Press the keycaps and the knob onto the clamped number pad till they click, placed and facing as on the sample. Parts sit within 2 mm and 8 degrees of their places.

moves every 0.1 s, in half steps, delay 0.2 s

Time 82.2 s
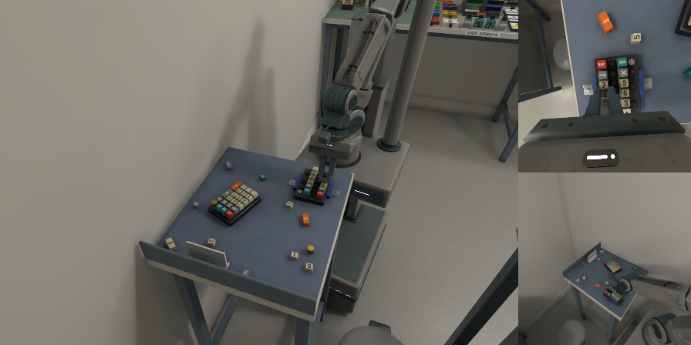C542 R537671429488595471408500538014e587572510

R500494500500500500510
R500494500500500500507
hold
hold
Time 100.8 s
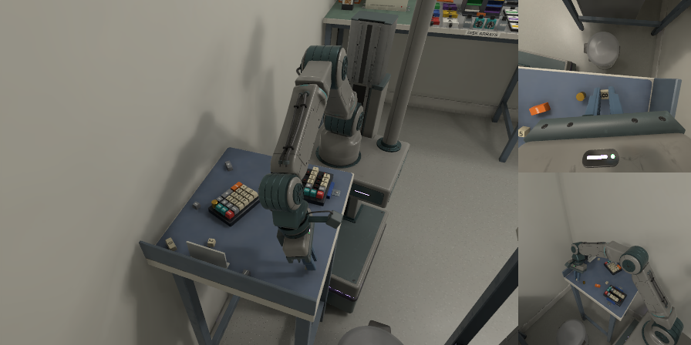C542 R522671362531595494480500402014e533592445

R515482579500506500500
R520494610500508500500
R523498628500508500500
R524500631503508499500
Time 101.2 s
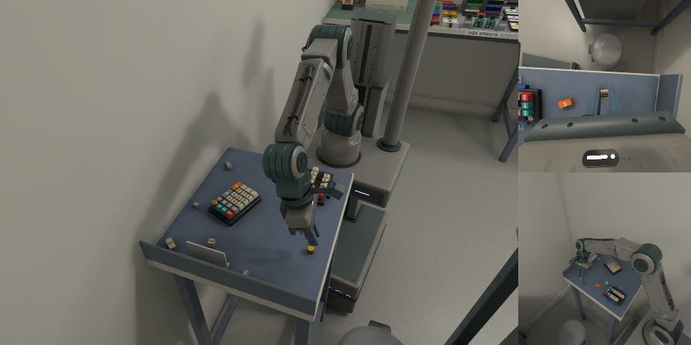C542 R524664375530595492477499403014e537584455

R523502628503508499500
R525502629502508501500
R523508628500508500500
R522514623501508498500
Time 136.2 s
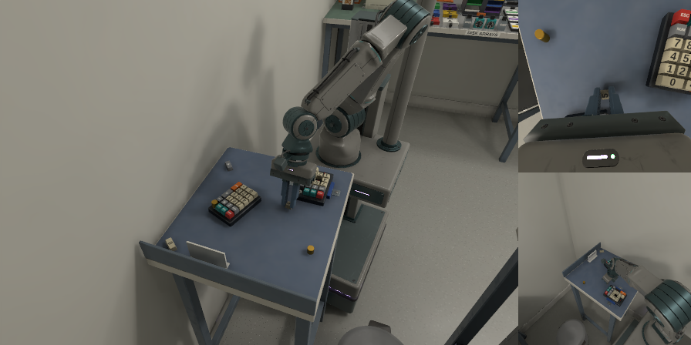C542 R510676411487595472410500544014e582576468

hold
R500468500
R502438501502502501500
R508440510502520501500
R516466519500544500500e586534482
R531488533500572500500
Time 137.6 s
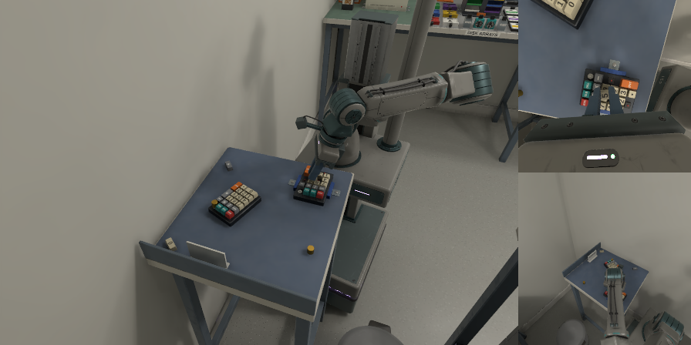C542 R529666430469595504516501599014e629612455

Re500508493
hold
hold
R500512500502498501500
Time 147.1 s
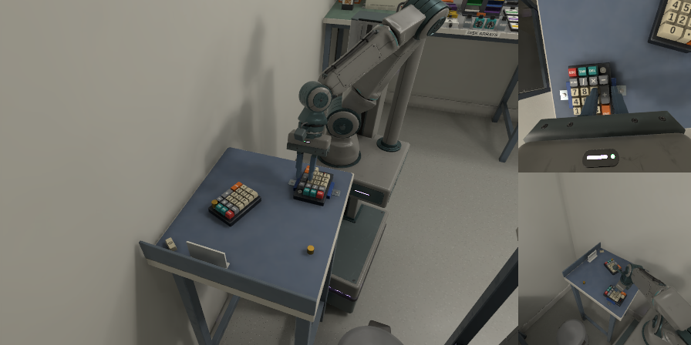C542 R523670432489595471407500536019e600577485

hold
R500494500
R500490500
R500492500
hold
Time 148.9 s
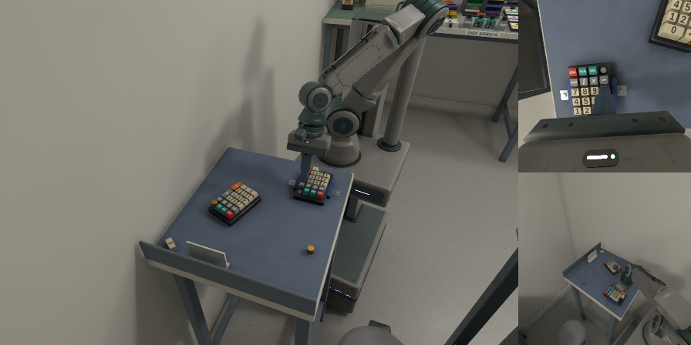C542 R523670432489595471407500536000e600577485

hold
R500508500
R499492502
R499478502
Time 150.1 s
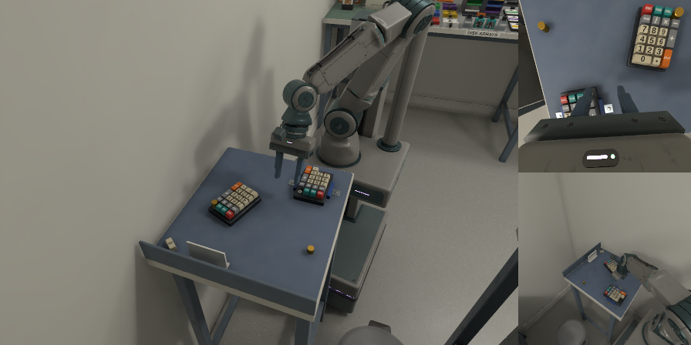C542 R507664423485594471411500547046e589574481

R433498460496512502500
R435498461496512502500
R438498463496512502500
R432500461496514502500
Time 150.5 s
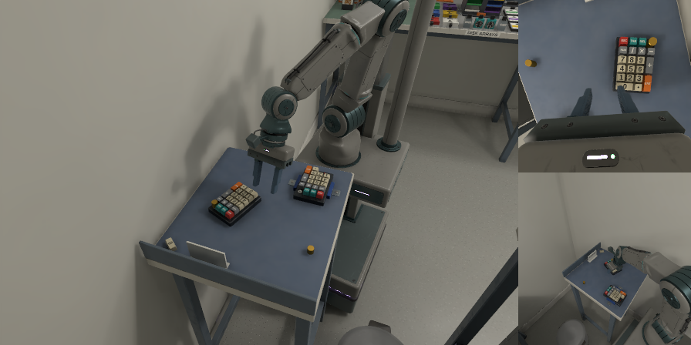C542 R493664415481594471416500555046e572572477

R413500450495518504500
R398500441495520504500
R390502438495522504500
R388500437495522504500
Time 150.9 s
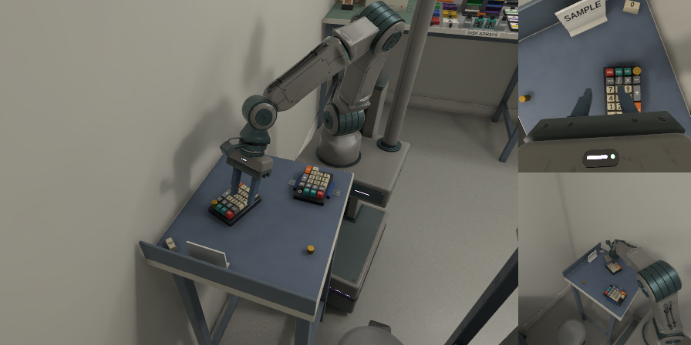C542 R477663405475592471423500564046e566577462

R388500437495522504500
R389508440497522505500e432574419
R391530441496522507500e429584424
R400548442496522507500e429586436
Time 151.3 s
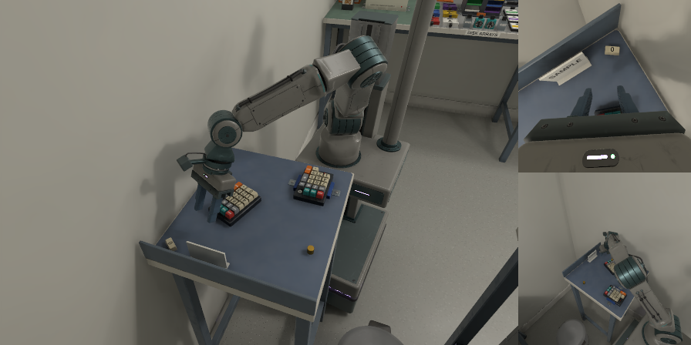C542 R454664392469591473434500576046e553589442

R422550455497518505500e441572455
R451538473498512503500e461550472
R478518487e485524486
R493504496e498506496
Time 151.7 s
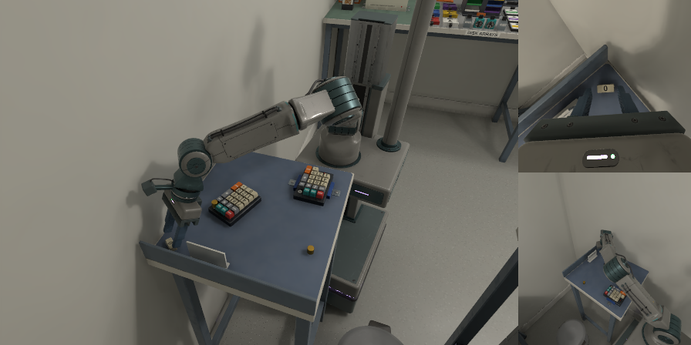C542 R435673381463590476446500584046e538606429

Re502498501
hold
R500502500
R499506502
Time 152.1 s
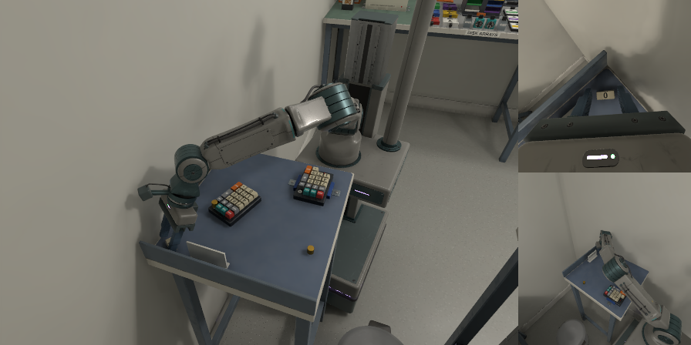C542 R433675380462589476447500585046e536609427

R499510502500498500500
R499506502
hold
hold
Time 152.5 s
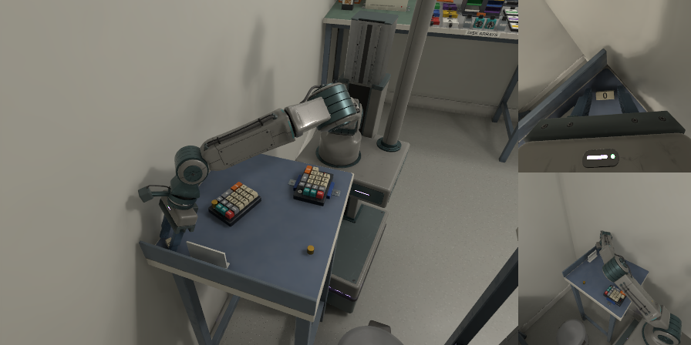C542 R433676380462589476446500584046e536609427

R500500500500500500460
R500500500500500500460
R500500500500500500462
hold
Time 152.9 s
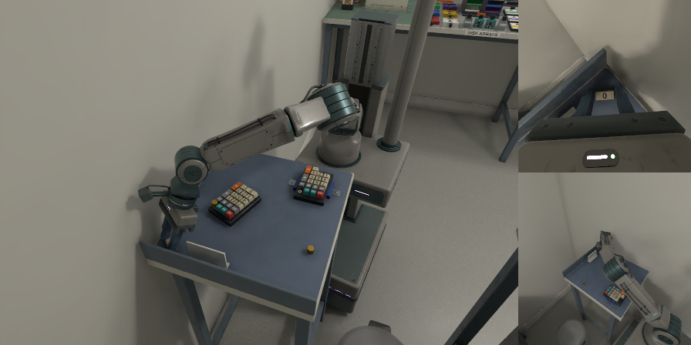C542 R433676381462589476446500584038e535609427

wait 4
R500488500
R503480502
R520482517
R539492533
R550498542e551462517
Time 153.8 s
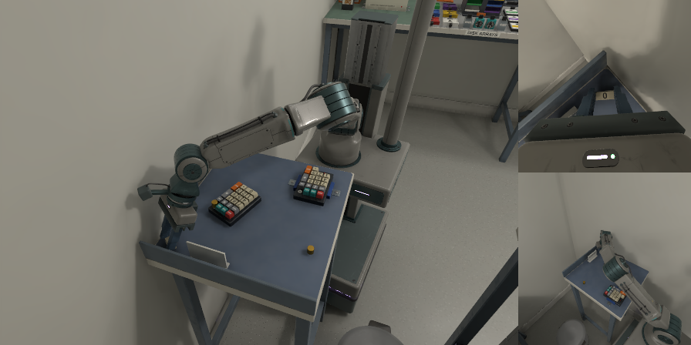C542 R433674381462589476446500584033e536608428

R546504540
R528512524
R508516510
R502516501
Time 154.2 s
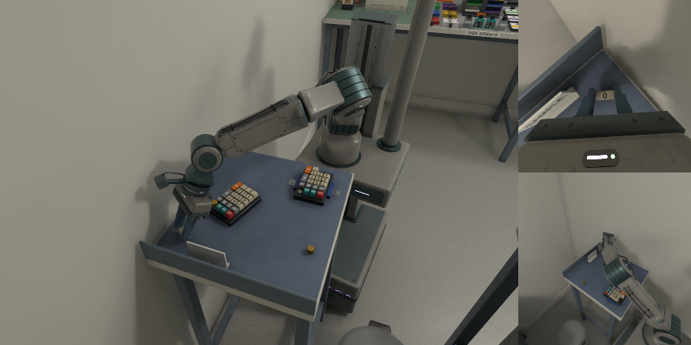C542 R442674388462589476446500584033e545601431

R500510500500500500517
R500504500
hold
hold
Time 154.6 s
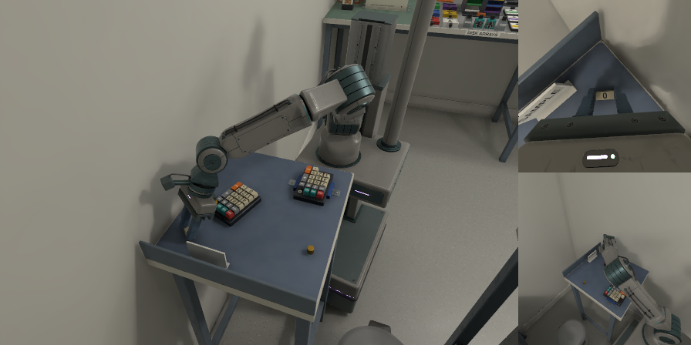C542 R443676389462589476446500584048e545601432

R500496500
R500478500
R500462500
R500470500
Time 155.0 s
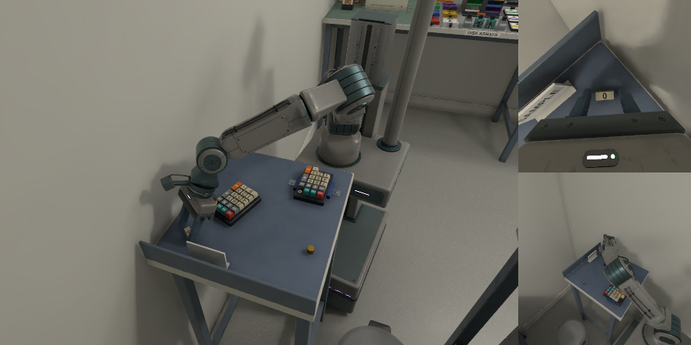C542 R443676389462589476446500584050e545601432

R500488500
hold
hold
R500490500
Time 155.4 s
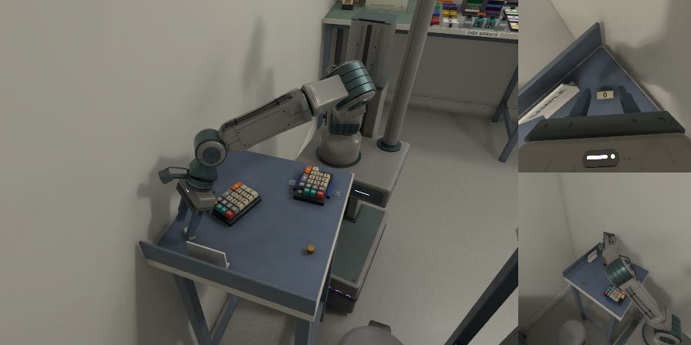C542 R443671389462589476446500584050e546599433

R499480502500504500476
R498480503501522498500
R498490503502546497500e518538462
R495500504502574492500e515568441
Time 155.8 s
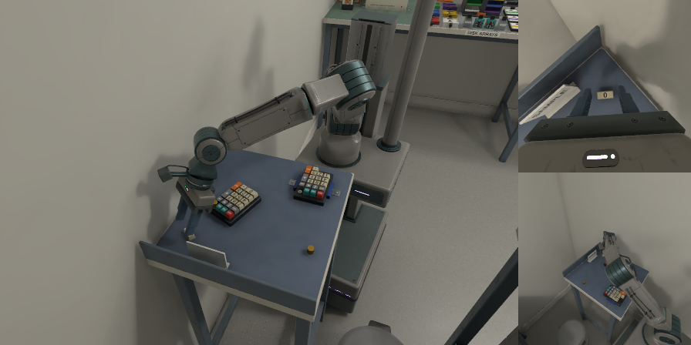C542 R443669389461589476447500585033e546599433

R496502507503596490500
R495502509502606489500
R498504508499610490500
R499518509496610491500e432574478
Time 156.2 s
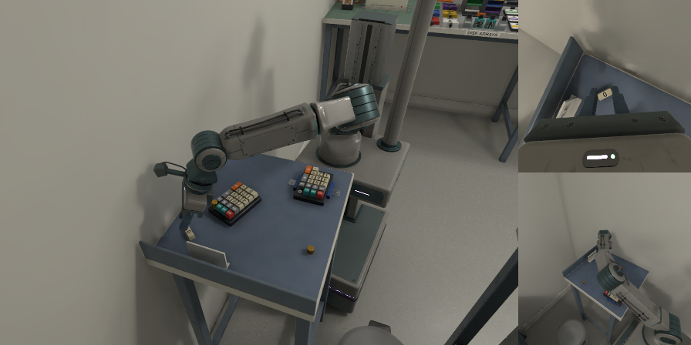C542 R443667390459591497492500600026e548611423

R501532505496606491500e423570489
R503536502495586492500e434552497
R503528502496564495500e450532505
R504516500497536498500e475516503
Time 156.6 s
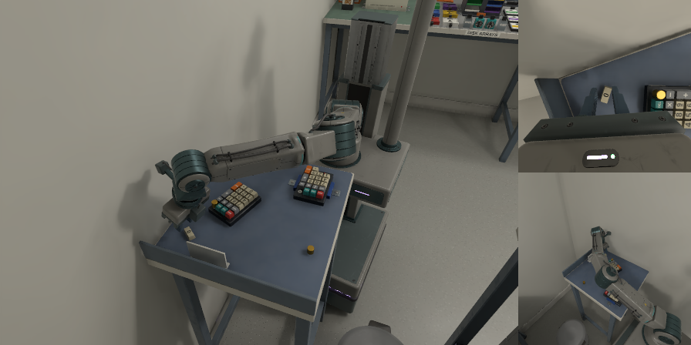C542 R443671391474594522565500576026e535626418

hold
hold
hold
R503500499
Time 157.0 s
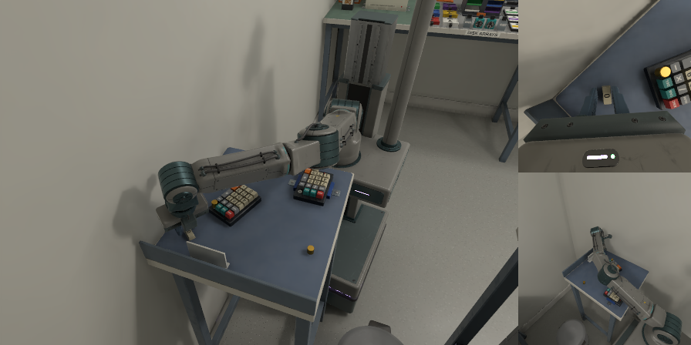C542 R443675391484595526585500553026e529631418

R506500501
R506504501
R503508499
hold
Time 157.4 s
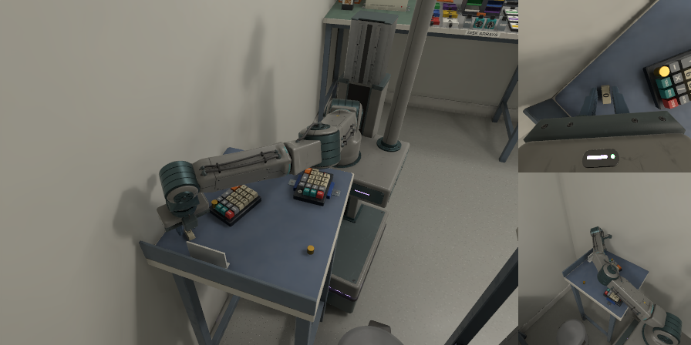C542 R444675391484595526584500554026e529631418

hold
R499498502500498500474
hold
R500500500500500500500
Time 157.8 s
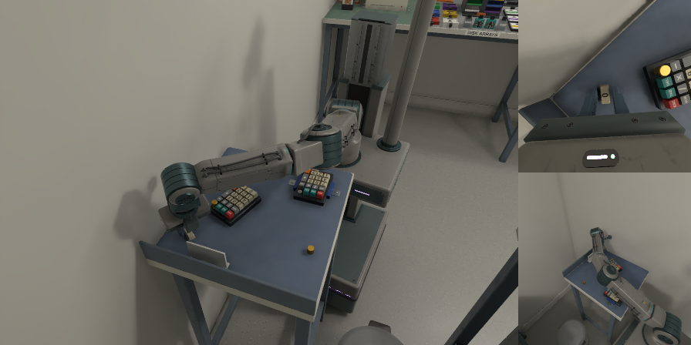C542 R444676391484595526584500554026e530631418

hold
hold
hold
R500466500
R503436502
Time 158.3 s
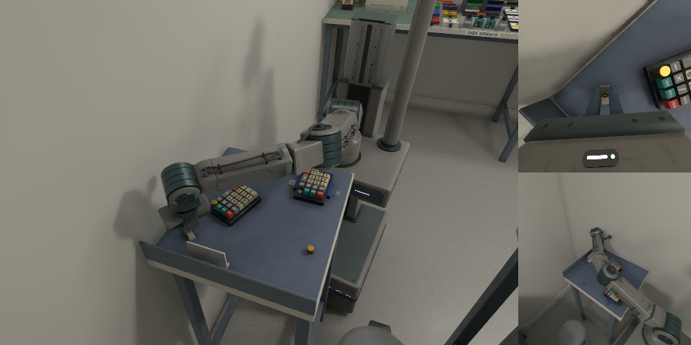C542 R444676391483595526584500554014e530631418

R519438511500496500500
R539466521500490500500
R572486536500484500500e611462485
R597494552500480500500e643456491
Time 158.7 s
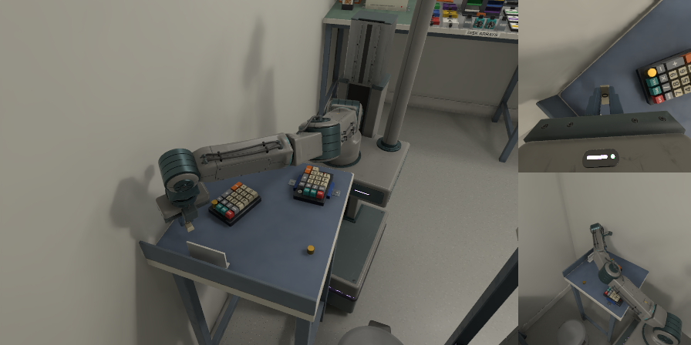C542 R445667392483595526583500555014e530626419

R614498559500480500500e652454503
R617500561503480499500
R616500563503478499500
R615500560501478498500
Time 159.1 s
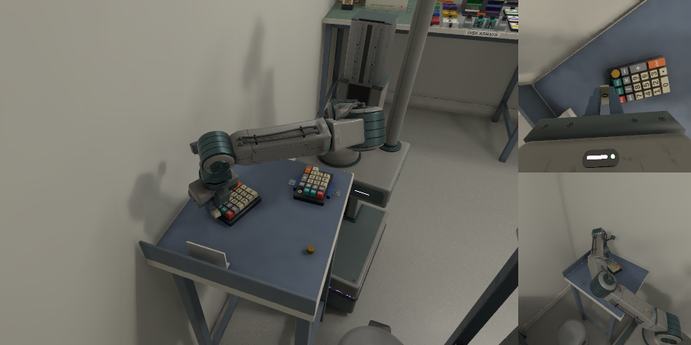C542 R464665402480595522576501566014e557617418

R614500562500478500500e627464556
R614500562503478499500e624474561
R617500561503480499500e621478571
R615500560501480498500e616482582
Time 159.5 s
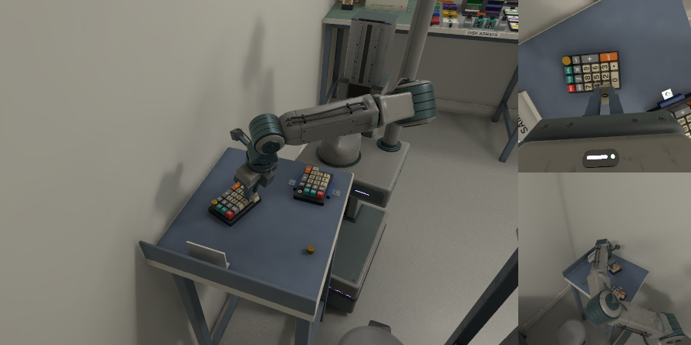C542 R487665415476595519564501577014e585607428

R615500560500480500500e616492591
R615500560500478500500e614504597
R614502562503478499500e609514603
R608504558503480499500
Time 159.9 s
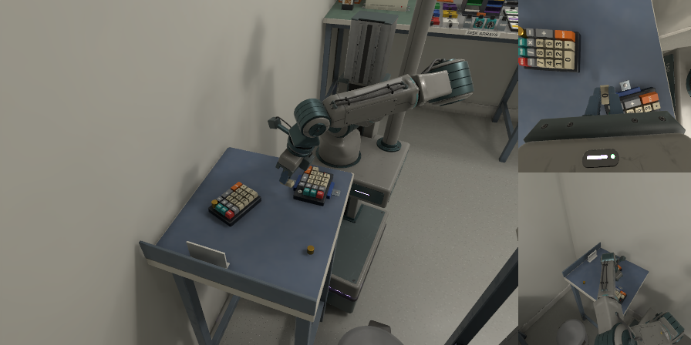C542 R512665428473595515552501586014e610604444

R585506544501484498500
R557504530500488500500
R528502515
hold
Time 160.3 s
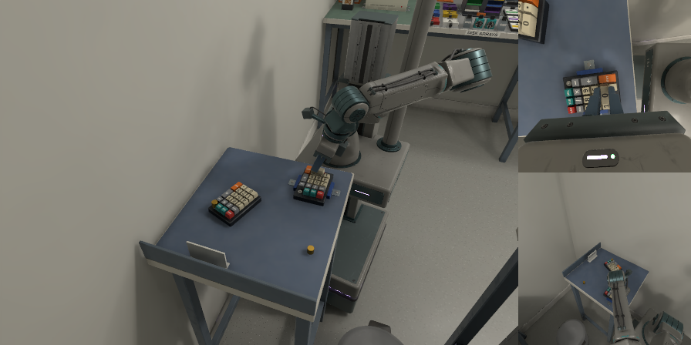C542 R533666440472595512539500592014e631607465

hold
hold
R501512498500498500500
R501520498500496500500
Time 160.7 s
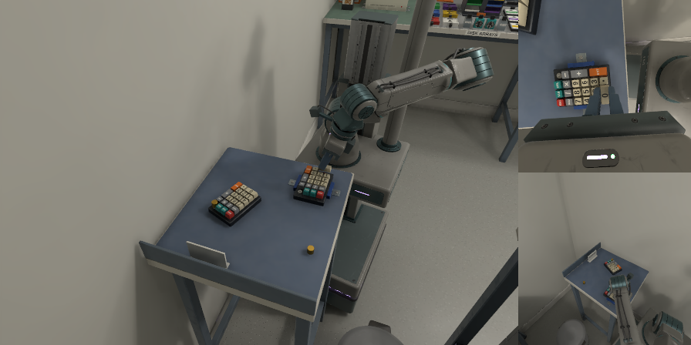C542 R537666441471595511536500593014e634609470

R501518498
hold
R498502499
R498500499500500500510
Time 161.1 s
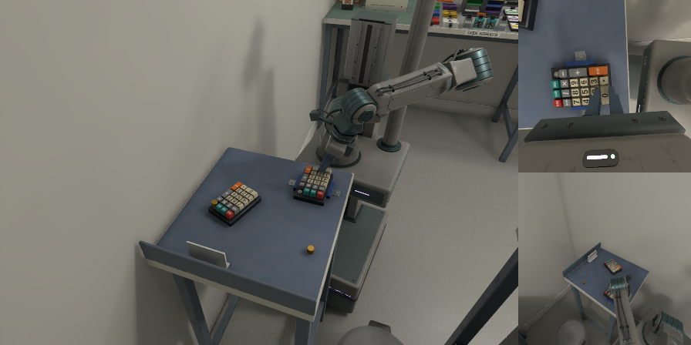C542 R537669441471595511535500594014e634609469

R500500500500500500505
hold
hold
hold
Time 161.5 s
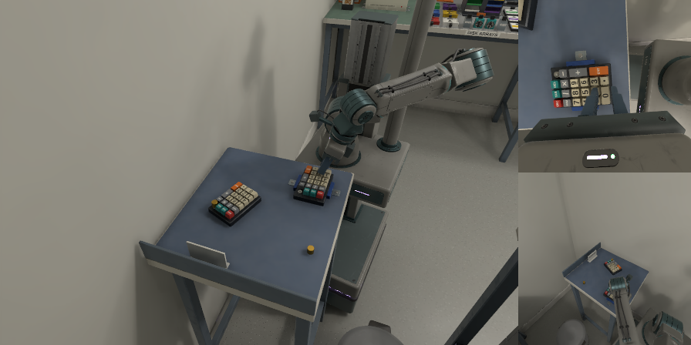C542 R537670441471595511535500594019e634609469

hold
R500494500
R500490500
R500492500
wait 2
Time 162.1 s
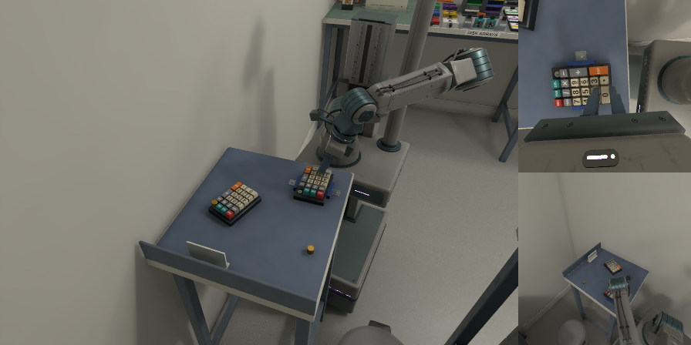C542 R537669441471595511535500594019e634609470

R499500502500500500481
hold
hold
hold
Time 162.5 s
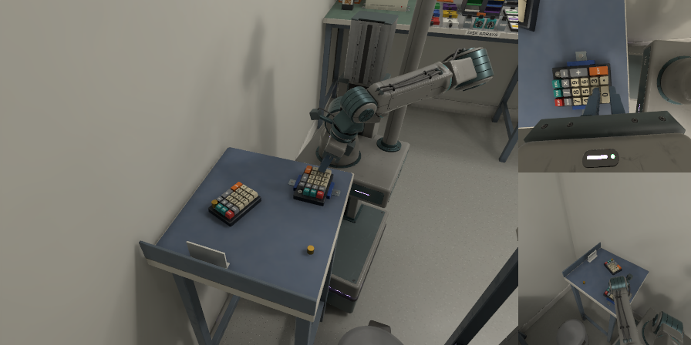C542 R537668441471595511535500594001e634609470

hold
R498506499
R498514499
R500520500
R502522501
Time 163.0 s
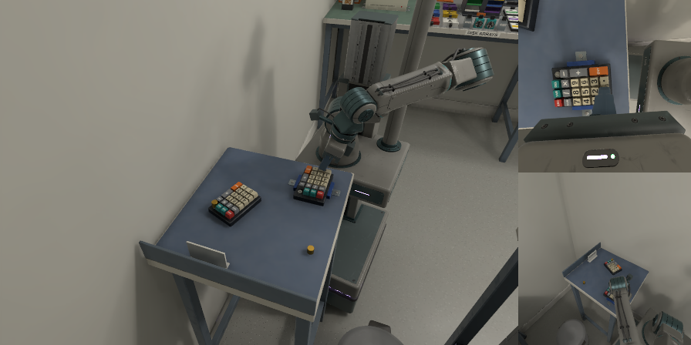C542 R537669441471595511535500594000e634609469

R502522501
hold
hold
R500508500
R500492500
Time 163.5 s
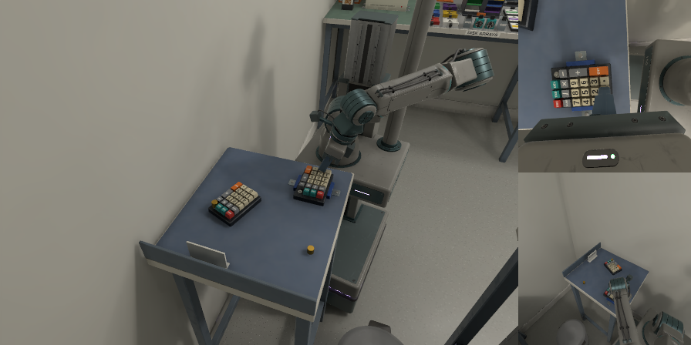C542 R537670441470595510535501594000e634609469

R500478500
R499466497500500500526
R494472480
R488484453
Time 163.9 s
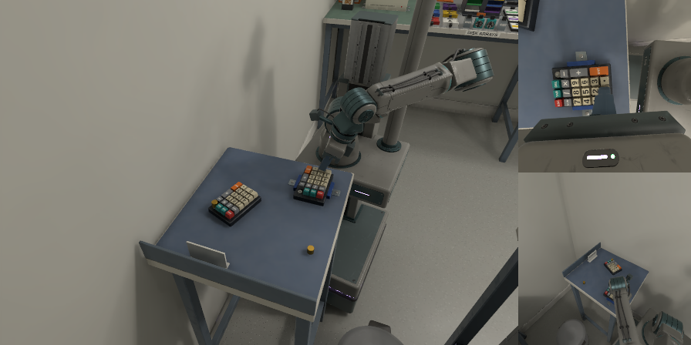C542 R537668441471595511535500594000e634609470

R478494417
R471498389
R467500373
R466500370498502499500
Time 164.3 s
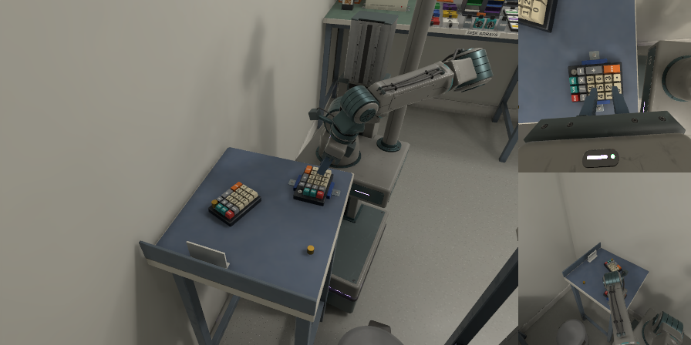C542 R535664434471595511535500594026e630608464

R465502369
R465506369e436526412
R466524370e437540411
R468544375
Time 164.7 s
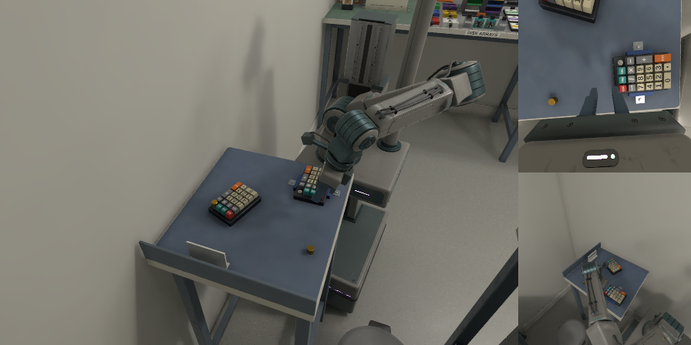C542 R528664405471595512536499593026e617608446

R473550402
R482544433
R492526467
hold
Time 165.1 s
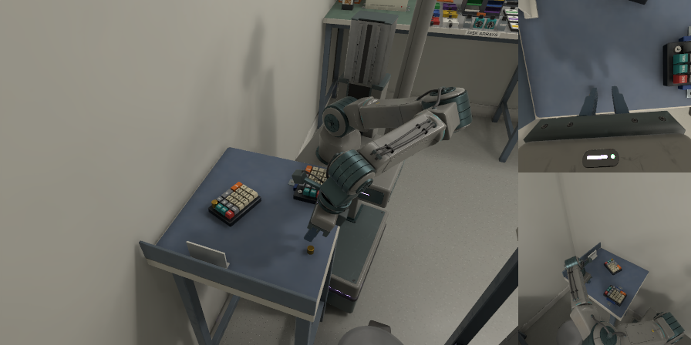C542 R521671380471595512536499593026e605617429

hold
hold
R500502500
R500504500
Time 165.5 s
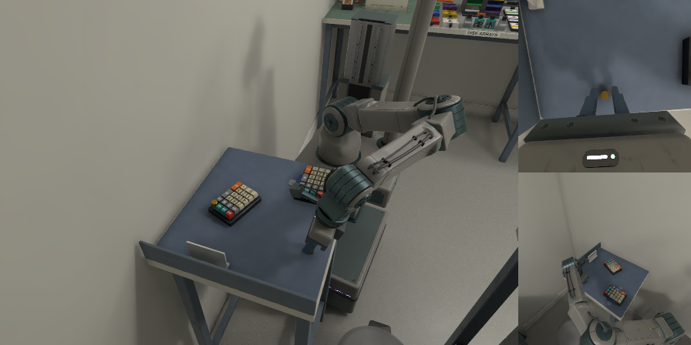C542 R520674376471595511536500593026e603619427

hold
hold
R498500499500500500474
hold
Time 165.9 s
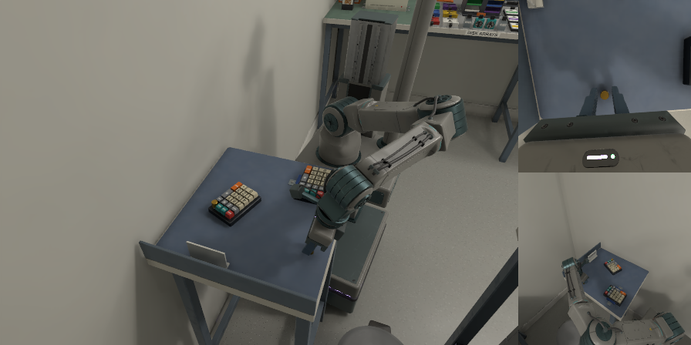C542 R520675376471595511536500593026e603619427

R500500500
hold
hold
hold
R500466500
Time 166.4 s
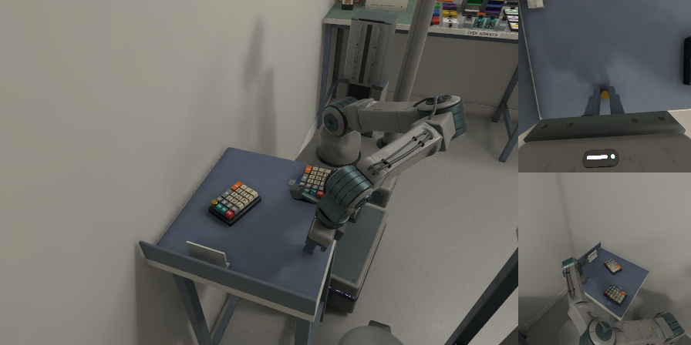C542 R520675376471595511536500593015e603619427

R498436503e492480509
R498440522
R498466543
R497486575
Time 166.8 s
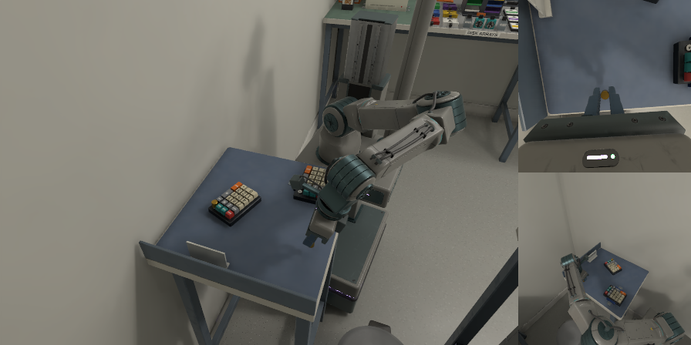C542 R520668376471595511536500593015e602617428

R492494603
R493500617e538470549
R493500620e537474548
R493504620
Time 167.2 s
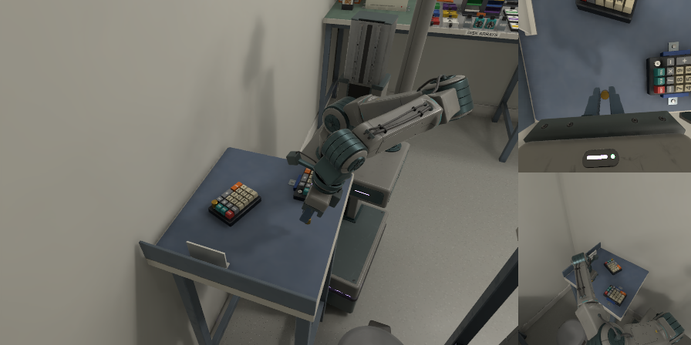C542 R519664393471595510536501593015e607611435

R494506615
R495508590
R496506561
R498504531
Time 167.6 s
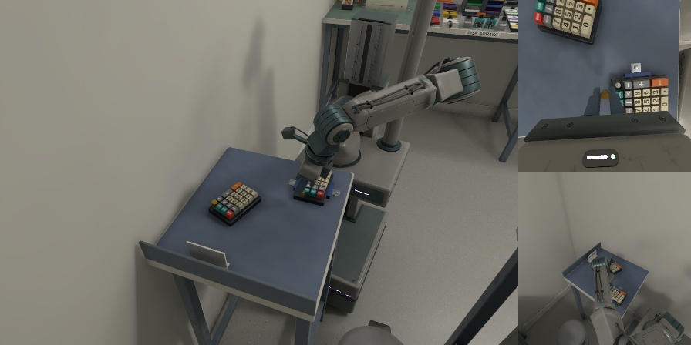C542 R518665417471595510536501593015e614604446

R498500511
hold
hold
R500510500
